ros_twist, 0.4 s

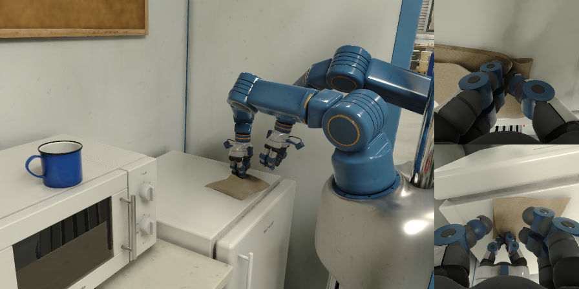R 466 160 956, 6 16 -99, -55 83 10, 33, tips 0 -29 116, 15 27 118, -15 27 117. L 571 238 880, -12 3 -99, 53 -84 -9, 0, tips 0 8 117, 15 -10 121, -16 -9 120. Camera -715 722 1426, 91 -27 -31, -27 -96 5

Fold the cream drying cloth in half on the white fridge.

right_twist: {linear: {x: 0.000, y: 0.000, z: 0.000}, angular: {x: 0.00, y: 0.00, z: 0.00}}
right_gripper: {position: 0.033}
right_thumb: {thumb_x: 0.000, thumb_y: 0.000, thumb_z: 0.000}
right_index: {index_x: 0.000, index_y: 0.000, index_z: 0.000}
right_middle: {middle_x: 0.000, middle_y: 0.000, middle_z: 0.000}
left_twist: {linear: {x: 0.001, y: -0.002, z: 0.011}, angular: {x: 0.00, y: 0.00, z: 0.00}}
left_gripper: {position: 0.000}
left_thumb: {thumb_x: 0.000, thumb_y: -0.001, thumb_z: -0.002}
left_index: {index_x: 0.000, index_y: 0.000, index_z: 0.000}
left_middle: {middle_x: 0.000, middle_y: 0.000, middle_z: 0.000}
